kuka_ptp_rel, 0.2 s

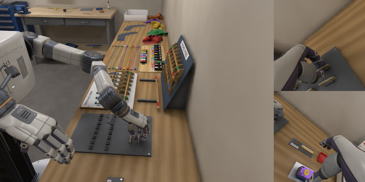R joints 79 88 -50 120 -96 84 -148, 450 -396 263, 0 -1 -100, 100 0 0, 96, tips 15 -12 123, 21 106 124, 4 106 125, -13 107 122, -28 104 102. L joints 77 -3 -87 64 38 -73 73, 662 -110 27, 6 0 -100, -100 0 -6, 9, tips 15 -35 124, 24 -59 126, 6 -59 126, -10 -40 66, -21 -39 59. Torso joints 668. Base. Camera 691 -707 646, -6 84 -54, 100 7 1

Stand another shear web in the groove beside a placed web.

R: PTP_REL {A1 0.14, A2 -0.12, A3 0.11, A4 -0.14, A5 0.07, A6 0.25, A7 -0.06}
L: PTP_REL {A1 0.29, A2 -0.03, A3 -0.82, A4 -0.19, A5 0.51, A6 0.50, A7 0.41}
SET_torso({t1 -1.3})
